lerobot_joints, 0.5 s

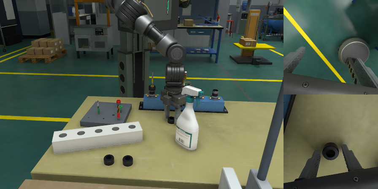R joints 84 25 -128 70 -50 8 -130, 584 -301 22, 0 0 -100, 100 0 0, 48. L joints -6 132 7 113 -69 38 126, 376 510 441, 0 0 -100, 0 -100 0, 110. Torso joints 752. Base. Camera 1182 -933 503, -73 56 -39, 61 79 0
{"right_j1.pos": 84.3, "right_j2.pos": 24.7, "right_j3.pos": -127.9, "right_j4.pos": 69.5, "right_j5.pos": -50.1, "right_j6.pos": 8.2, "right_j7.pos": -130.4, "right_grip.pos": 44, "left_j1.pos": -6.0, "left_j2.pos": 132.4, "left_j3.pos": 6.9, "left_j4.pos": 113.4, "left_j5.pos": -69.2, "left_j6.pos": 37.6, "left_j7.pos": 125.6, "left_grip.pos": 100, "t1.pos": 751.8, "forward.pos": 0.0, "left.pos": 0.0, "turn_left.pos": 0.0}

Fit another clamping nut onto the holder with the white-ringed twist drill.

{"right_j1.pos": 83.9, "right_j2.pos": 24.5, "right_j3.pos": -128.1, "right_j4.pos": 68.9, "right_j5.pos": -49.8, "right_j6.pos": 8.2, "right_j7.pos": -130.6, "right_grip.pos": 23, "left_j1.pos": -6.1, "left_j2.pos": 132.4, "left_j3.pos": 6.9, "left_j4.pos": 113.4, "left_j5.pos": -69.1, "left_j6.pos": 37.6, "left_j7.pos": 125.6, "left_grip.pos": 100, "t1.pos": 751.8, "forward.pos": -0.3, "left.pos": 0.0, "turn_left.pos": 0.0}
